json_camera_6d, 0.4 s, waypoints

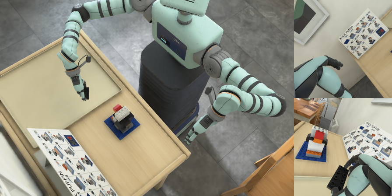R -289 -24 1502, 19 43 88, 10 89 -45, 36, tips 13 6 95, 13 72 95, 5 37 54. L 182 129 1189, -7 44 89, 72 -60 35, 81, tips 13 10 103, 18 -89 104, 3 -90 105. Base. Camera 2324, 7 -45 -89
{"right": {"position": [-0.289, -0.024, 1.502], "rotation": [0.977, -0.170, -0.130, 0.095, 0.889, -0.448], "gripper": 0.036, "thumb": [0.013, 0.006, 0.095], "index": [0.013, 0.072, 0.095], "middle": [0.005, 0.037, 0.054]}, "left": {"position": [0.182, 0.129, 1.189], "rotation": [-0.693, -0.666, 0.277, 0.718, -0.600, 0.354], "gripper": 0.081, "thumb": [0.013, 0.010, 0.103], "index": [0.018, -0.089, 0.104], "middle": [0.003, -0.090, 0.105]}, "base": [0.000, 0.000, 0.000]}

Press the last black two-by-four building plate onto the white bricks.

{"right": {"position": [-0.247, -0.009, 1.464], "rotation": [0.960, 0.068, -0.271, -0.193, 0.864, -0.466], "gripper": 0.022, "thumb": [0.014, 0.021, 0.093], "index": [0.015, 0.057, 0.092], "middle": [0.005, 0.038, 0.053]}, "left": {"position": [0.183, 0.129, 1.189], "rotation": [-0.693, -0.665, 0.279, 0.718, -0.599, 0.355], "gripper": 0.081, "thumb": [0.013, 0.010, 0.103], "index": [0.018, -0.089, 0.104], "middle": [0.003, -0.090, 0.105]}, "base": [0.000, 0.000, -0.001]}
